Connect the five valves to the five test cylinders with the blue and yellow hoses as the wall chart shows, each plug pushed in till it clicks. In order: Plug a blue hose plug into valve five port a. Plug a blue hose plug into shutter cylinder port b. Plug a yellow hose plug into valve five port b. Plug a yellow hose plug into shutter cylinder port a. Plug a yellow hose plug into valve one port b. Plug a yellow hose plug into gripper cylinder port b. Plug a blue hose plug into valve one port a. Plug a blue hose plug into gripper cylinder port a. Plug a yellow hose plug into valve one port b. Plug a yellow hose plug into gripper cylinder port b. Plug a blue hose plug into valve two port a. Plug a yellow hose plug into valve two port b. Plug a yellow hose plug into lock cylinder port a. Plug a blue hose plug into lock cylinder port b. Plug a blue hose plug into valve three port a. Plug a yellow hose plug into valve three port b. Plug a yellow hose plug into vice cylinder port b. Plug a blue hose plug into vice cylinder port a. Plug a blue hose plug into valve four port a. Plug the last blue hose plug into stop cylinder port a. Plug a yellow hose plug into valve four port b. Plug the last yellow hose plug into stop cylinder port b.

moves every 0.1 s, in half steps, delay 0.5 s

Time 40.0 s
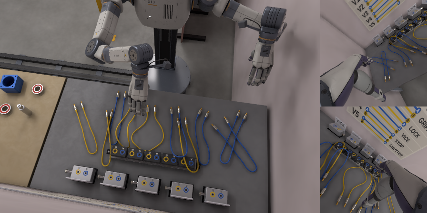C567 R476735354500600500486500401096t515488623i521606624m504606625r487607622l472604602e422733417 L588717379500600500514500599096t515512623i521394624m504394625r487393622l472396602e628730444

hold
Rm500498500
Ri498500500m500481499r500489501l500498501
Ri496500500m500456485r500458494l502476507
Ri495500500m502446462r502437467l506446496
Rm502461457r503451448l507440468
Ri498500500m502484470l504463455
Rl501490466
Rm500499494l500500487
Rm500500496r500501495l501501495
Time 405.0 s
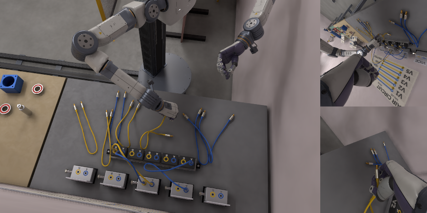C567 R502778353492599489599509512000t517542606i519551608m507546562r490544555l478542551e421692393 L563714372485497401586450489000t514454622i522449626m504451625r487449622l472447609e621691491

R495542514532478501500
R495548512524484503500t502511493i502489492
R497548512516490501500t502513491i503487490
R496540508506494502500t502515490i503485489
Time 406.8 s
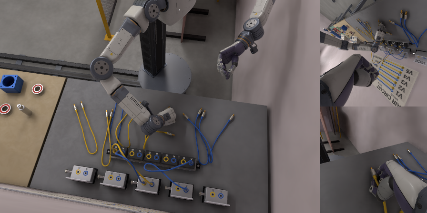C567 R499797362488594532590497543000t517542606i519551608m507545562r490543556l478542551e431721384 L563714372485497401586450489000t514454622i522449626m504451625r487449622l472447609e621691491

R505450482t500495499i499501500r500500501
R505452486t502502500i500497500l500500502
R504466490t502505501
R504480492l501500501
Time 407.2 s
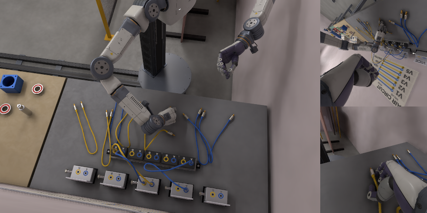C567 R500796362488594532590497543024t516521611i516576613m507544570r490541564l478540556e432720384 L563713373485496401586450489000t514454622i522449626m504451625r487449622l472447609e621691491

Rl501500501
hold
hold
hold
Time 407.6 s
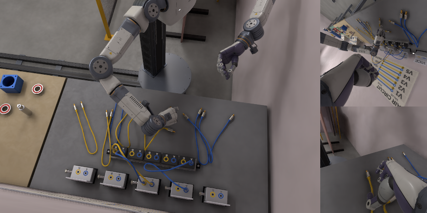C567 R500787359488594532590497543039t514508611i515583613m507543574r490540566l478539558e432719384 L563714372485497401586450489000t514454622i522449626m504451625r487449622l472447609e621691491

hold
hold
R500502502
hold
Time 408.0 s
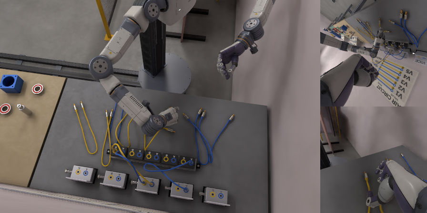C567 R501785357488594532590497543036t515511612i515582612m507543574r490540566l479539559e432719383 L563714372485497401586450489000t514454622i522449626m504451625r487449622l472447609e621691491

hold
hold
R500488496500512504500t502512494i502488495
R500478492500526506500
R500474490498534508500t501510496i501491497
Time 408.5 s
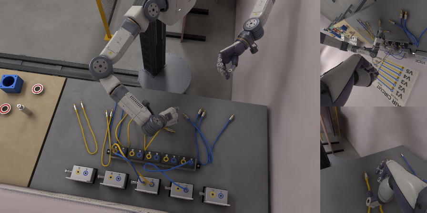C567 R501785358488594532590497543036t515511612i515582612m507543574r490540566l479539559e432719383 L563714372485497401586450489000t514454622i522449626m504451625r487449622l472447609e621691491

R500476492496538510500t501508499i501494499
R500478492497540512500t500499500i500498499
R498480492496540510500t500501499i501494498m500500498r500500498l500500499
R498482492498538510500t500501500i500498501m500501500r500500501l500500501
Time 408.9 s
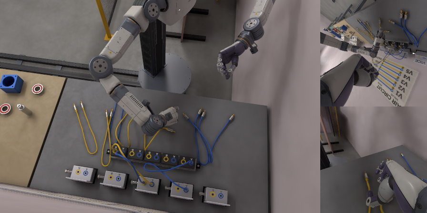C567 R501784358488594532591498541031t515515611i516578611m507543574r490540566l479539559e431718384 L563714372485497401586450489000t514454622i522449626m504451625r487449622l472447609e621691491

R498482490498538510500t501503500i500499501m500500501r500500501l500500501
R500484490496540510500t500502499i500498499m500500501r500500501
R500484490496540510500t501507497i502492496m500500497r500500497l500500498
R500484492498538510500t500501500i500501500m499500500r500500499l500499500
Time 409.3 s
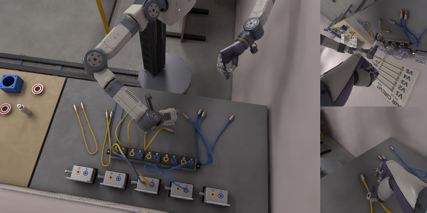C567 R501779356490594533599505516014t517526607i517567607m507543574r490540566l479539559e427710386 L563714372485497401586450489000t514454622i522449626m504451625r487449622l472447609e621691491

R498484490498538510500m500500501
R498488490496538510500m500500502r500500501l500500501e491476512
R497488488496540508500r500500501
R497488488496540502500
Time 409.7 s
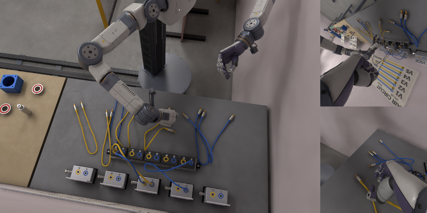C567 R501776354492594534598513488012t517527606i518565607m507543574r490540566l479539560e423702389 L563714372485497401586450489000t514454622i522449626m504451625r487449622l472447609e621691491

R493492488494540498500
R493498486494540496500
R493502486494540496500
R495506486494538496500
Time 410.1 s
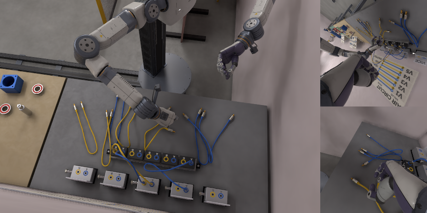C567 R500773352495594535590519462011t517529606i518565607m506543574r490540565l478539560e421696392 L563714372485497401586450489000t514454622i522449626m504451625r487449622l472447609e621691491

R495510488492540496500
R496512490492540496500
R498512494494540494500
R498514496494540494500e510482500
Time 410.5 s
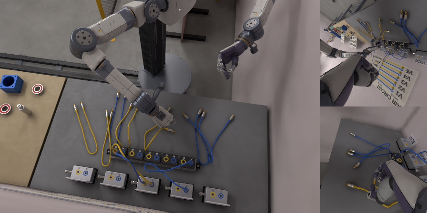C567 R500771349504595532576518437011t517528606i518566607m506543574r490540566l478539560e420689395 L563714372485497401586450489000t514454622i522449626m504451625r487449622l472447609e621691491

R498514496494540494500
R498516496494540494500
R498516494494540496500
R498518494494540496500
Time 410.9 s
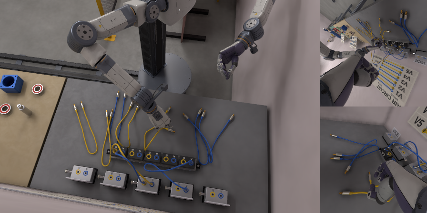C567 R499773346514596524556512418011t517528606i518566607m506543574r490540566l478539560e421681396 L563714372485497401586450489000t514454622i522449626m504451625r487449622l472447609e621691491

R500518496494542496500
R502520498494542494500
R500520496492540494500
R500520496492540496500
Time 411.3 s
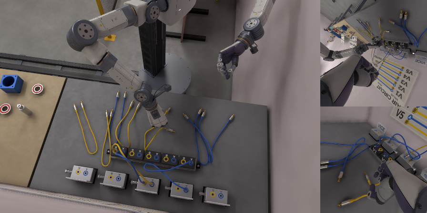C567 R499776345524596515531507405011t517528606i518566607m506543574r490540566l478539560e421682397 L563714372485497401586450489000t514454622i522449626m504451625r487449622l472447609e621691491

R502522498494540496500
R504524498494540496500
R504528498494538496500
R504528496496526498500
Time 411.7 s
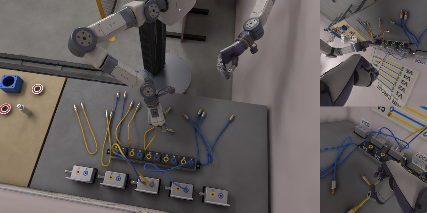C567 R499780344529596503503502400011t517528606i518566607m506543574r490540566l478539560e419690395 L563714372485497401586450489000t514454622i522449626m504451625r487449622l472447609e621691491

R506528496498512498500
R504518496500504500500
R502508500
hold
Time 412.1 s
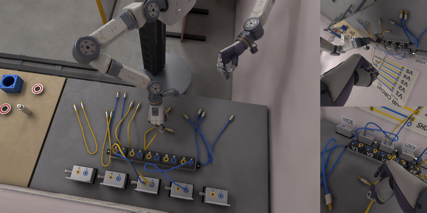C567 R499784343531594489475498403011t517528606i518566607m506543574r490540566l478539560e421699392 L563714372485497401586450489000t514454622i522449626m504451625r487449622l472447609e621691491

hold
hold
hold
hold
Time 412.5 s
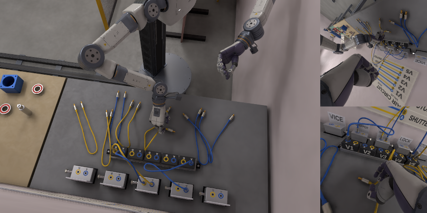C567 R500789342531594484463496407011t517528606i518566607m506543574r490540566l478539560e424705389 L563714372485497401586450489000t514454622i522449626m504451625r487449622l472447609e621691491

hold
R506514494500502500500t500501500i500499500
R514528489t500505499i500496499m500500499r500500499l501500499
R517536487500504498500t500502500i500498500m499500500r500500499l501500500
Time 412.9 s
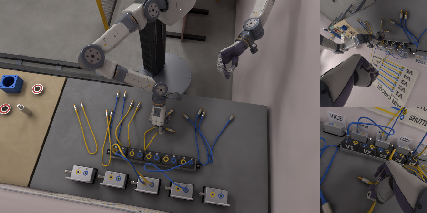C567 R500789342531594484463496407011t517528606i518566607m506543574r490540566l478539560e424706389 L563714372485497401586450489000t514454622i522449626m504451625r487449622l472447609e621691491

R517538487t501505498i501495498m500500498r500500498l500500498
R512532491t500499500i500499500m500500501r500500501l500500501
R508522496t500502499i500497499m500500499r500500499l500500499
R504510498t500497502i500502502m500500501r500500502l500500501
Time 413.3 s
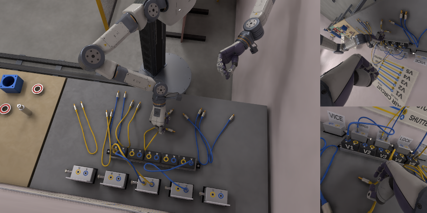C567 R501790342531594484463496407011t517529606i518566607m506543574r490540566l478539560e424707388 L563714372485497401586450489000t514454622i522449626m504451625r487449622l472447609e621691491

hold
Rt500496503
Rt500502502i500495500
hold
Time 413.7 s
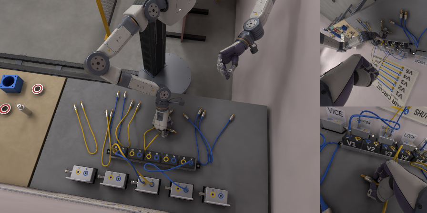C567 R504797339531594483461497408004t518533605i518562606m506543573r490540565l479539559e428714386 L563714372485497401586450489000t514454622i522449626m504451625r487449622l472447609e621691491

Ri500495500
Rt500502501i501495500r500500499
Rt500500501i501495500
R500506498t500501499i501497498
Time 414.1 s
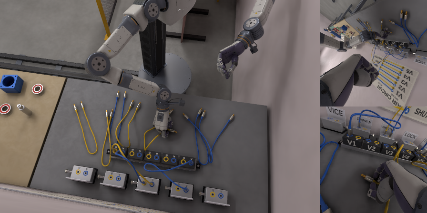C567 R504798339531593483461496408005t518533605i518563608m506543574r490540566l478539560e428715386 L563713372485497401586450489000t514454622i522449626m504451625r487449622l472447609e621691491

R500504498t501508496i502491494m500500498r500500497l501500498
R500498500t501514493i502486491m500500497
R500490500t501515493i502486492m500500497r500500497l501500497
R500480498t501513494i501489494m500500497r500500497
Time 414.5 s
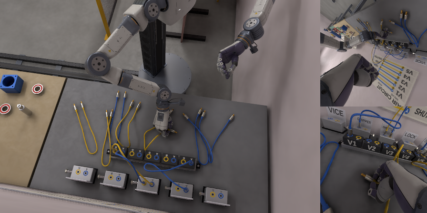C567 R505798339531593483461496408000t518535605i518557608m506543574r490540566l478539560e428715386 L563713373485497401586450489000t514454622i522449626m504451625r487449622l472447609e621691491

R500474500t501508497i500493497m500500497r500500497l501500497
R500482500t501506497i501494497m500500497r500500497
Rt501507497m500500497r500500497l500500498
R500500500m500500497r500501497l500500498
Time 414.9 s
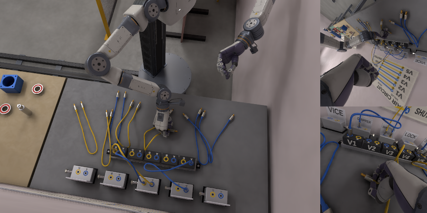C567 R504798339531594483461497408000t518536605i520554606m506543572r490540564l479539558e428714386 L563714372485497401586450489000t514454622i522449626m504451625r487449622l472447609e621691491

Rm500500497l500501498
R500502500
R500512500m500501498r499501499l500501499
R500522500
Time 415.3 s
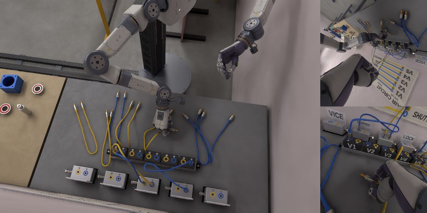C567 R504794339531594483461496408000t517536606i519554607m506543568r490540560l479539555e427712386 L563714372485497401586450489000t514454622i522449626m504451625r487449622l472447609e621691491

R500518500t501504498i500498498m500500502r500500501l500500501
Rt501497500i499506500m500500506l501499504
Rt500492500i498511500m500501508r500499506l501498505
Rt500491501i498511500m500500507l500499506
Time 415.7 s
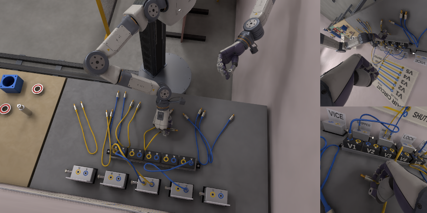C567 R504794339531594483461496408000t517536606i519554608m506543565r490541558l479540552e427712386 L563714372485497401586450489000t514454622i522449626m504451625r487449622l472447609e621691491

Rt500494501i499507500m500500506
Rt500498500i500502500m500499503r500500502
Rr500500503
R500496500r500500503
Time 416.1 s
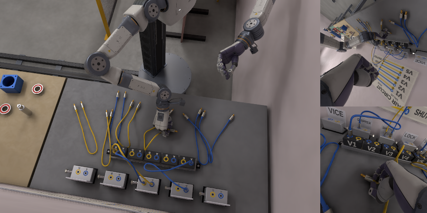C567 R504797339531594483461496408000t517536606i519556607m506544566r490541558l479540554e428714386 L563714372485497401586450489000t514454622i522449626m504451625r487449622l472447609e621691491

R496478502r500500503
R492458504
R492458504r500501500
R492472504
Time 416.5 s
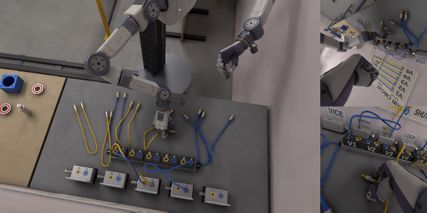C567 R504797339531594483461496408013t517527607i517567607m506544574r490540564l478539559e428714386 L563714372485497401586450489000t514454622i522449626m504451625r487449622l472447609e621691491

R496486502r500500499
hold
hold
hold
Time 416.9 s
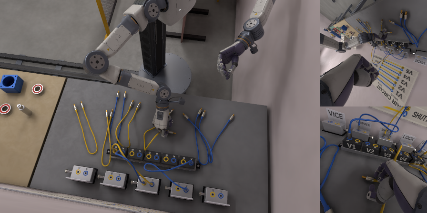C567 R504792339531594483461496408012t517527606i518566607m506543575r490540567l478539560e426711387 L563714372485497401586450489000t514454622i522449626m504451625r487449622l472447609e621691491

hold
R502514498504504510500t500503500i500497500
R504530496509508518500t500502499i500498499m500500499
R508540494511510522500t500502500i500498500m500501500
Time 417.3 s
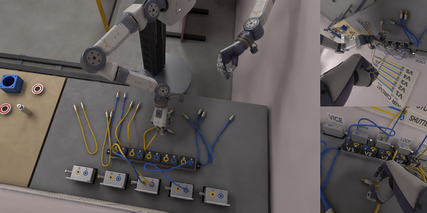C567 R503788340531594483461496408012t517527606i518566607m506543575r490540566l478539560e425708388 L563714372485497401586450489000t514454622i522449626m504451625r487449622l472447609e621691491

R508540494509508520500t500502499i500497499m500500499r500500499
R508532496t500501501i500499501m500500501r499500500
R504522498502502504500t500502499i500497499m500500499r500500499l500500499
R500514500t500500501i500501501m500500501r500500501l501500500
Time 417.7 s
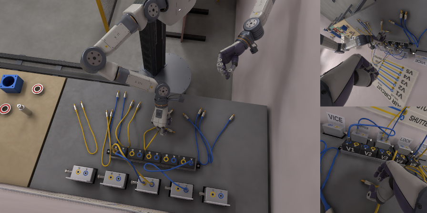C567 R503789340529594484460496408011t517528606i518566608m506543575r490540566l478539560e426709387 L563713372485497401586450489000t514454622i522449626m504451625r487449622l472447609e621691491

Rt500499501
Rm500500501
Rt499503501i500495500
hold
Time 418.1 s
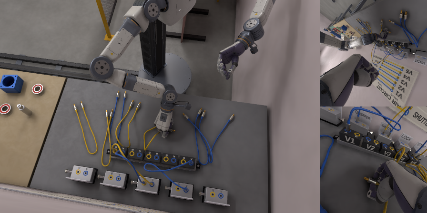C567 R504797339516598489456497410007t517531606i518563607m506543574r490540566l478539560e432719384 L563714372485497401586450489000t514454622i522449626m504451625r487449622l472447609e621691491

Ri501495500
Rt500499501i500499500
Rt501505498i501494497m500500498r500500498l500500499
R498506498t501511496i502489494m500500497r500500497l500500497
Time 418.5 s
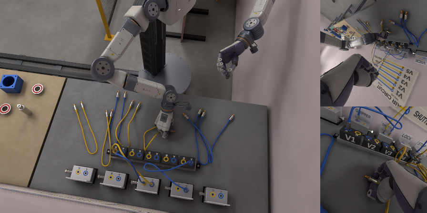C567 R504798339516598489455497411006t518532605i518563608m506543575r490540566l479539560e432720384 L563713372485497401586450489000t514454622i522449626m504451625r487449622l472447609e621691491

R500502498t502515493i503486491m500500497r500500497
R500496500i503486492m500500497r500500497l501500497
R500490500m500500497r500500497
R500480500t501510496i502490495m500500497r500500497l501501498
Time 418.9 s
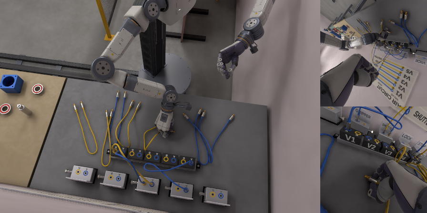C567 R504798339516598489455497411003t518533606i518559608m506543575r490540566l479539560e432720384 L563713372485497401586450489000t514454622i522449626m504451625r487449622l472447609e621691491

R500474500t500505498i501493497m500500497r500500497l500500498
R500480500m500500497l500500498
Rt500506498m500500497r500501497l500500498
Rm500500497l500501498
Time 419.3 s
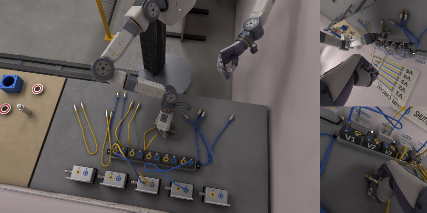C567 R504798339516598489455497411000t518535605i518558607m507543571r490540563l479539556e432720384 L563714372485497401586450489000t514454622i522449626m504451625r487449622l472447609e621691491

hold
R500502500m500501498r500501499l500501499
R500510500
R500518500
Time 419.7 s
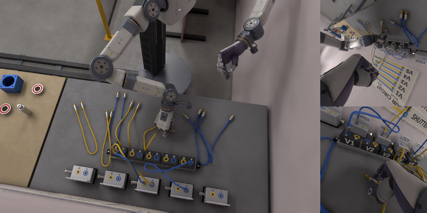C567 R504794339516598489455497411001t518535605i518558608m507543567r490540560l479539554e431718384 L563714372485497401586450489000t514454622i522449626m504451625r487449622l472447609e621691491

R500520500m500501499r499501499l500501499
R498518500
R498512500t501504498i501496497m500500502r500500501l500500501
Rt500498500i500503499m500498507r500499504l501499503
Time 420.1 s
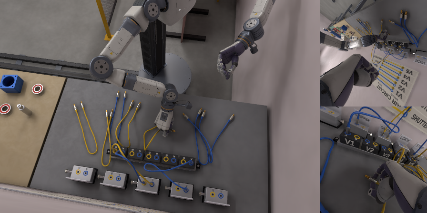C567 R504794339516598489455497411001t518534606i518558608m507544564r490541557l479540552e431718384 L563714372485497401586450489000t514454622i522449626m504451625r487449622l472447609e621691491

Rt500494502i499507500m500499507r500499508l501498507
Rt500493501i499508500m500499508r500499507l500499504
Rt500493501m500500506r500500505
Ri500502500r500500504l500500502
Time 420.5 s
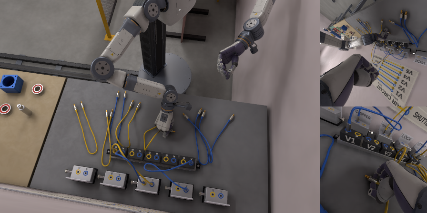C567 R504797339516598489456497410002t518534606i518558608m507545562r490542556l478542551e432720384 L563714372485497401586450489000t514454622i522449626m504451625r487449622l472447609e621691491

Rt499496501r500500504
R500500500
R498490502t499498501r500500501l500500501
R496480502
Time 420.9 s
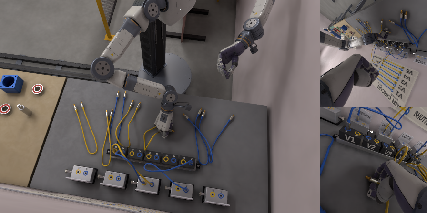C567 R504798339516598489455497411008t518531606i518564608m507543570r490540563l479540557e432720384 L563714372485497401586450489000t514454622i522449626m504451625r487449622l472447609e621691491

R496470502t500501500r500500499
R494466504t501502500r500500498l501499501
R496470504
R496476502
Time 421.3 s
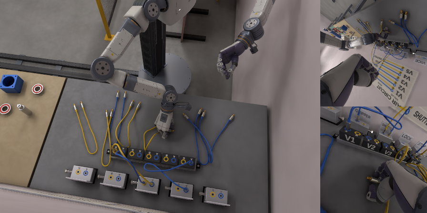C567 R504797339516598489455497411014t517526606i518567608m507543574r490540568l478540559e432720384 L563714372485497401586450489000t514454622i522449626m504451625r487449622l472447609e621691491

hold
R500496500
hold
hold
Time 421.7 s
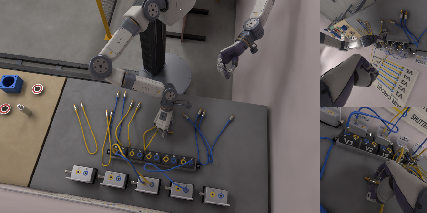C567 R503792339516598489455497411014t517526607i518567608m507543574r490540567l478539559e430717384 L563714372485497401586450489000t514454622i522449626m504451625r487449622l472447609e621691491

R496514498498492490500t500501499i500498500
R492528498495484478500t500506498i501494498m500500498r500500498l500501498
R492536498495482474500t500502499i500498499m499500500r500500499l500500499
R496536500495482474500t500507498i501494498m500500498r500500498l500500498
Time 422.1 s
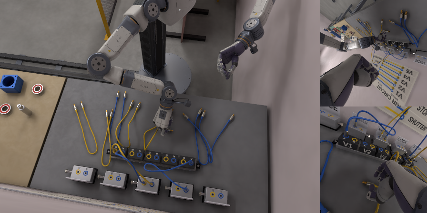C567 R502789340516598489455497411013t518527607i518567608m507543574r490540567l479539560e429715385 L563714372485497401586450489000t514454622i522449626m504451625r487449622l472447609e621691491

R502530500497488484500t500499500i500499500m500500501r500500501l500500501
R504524500t500503499i500496499m500500498r500501498l500500499
R506514498500500498500t500497502i499504502m500500501r500500501l500500501
hold
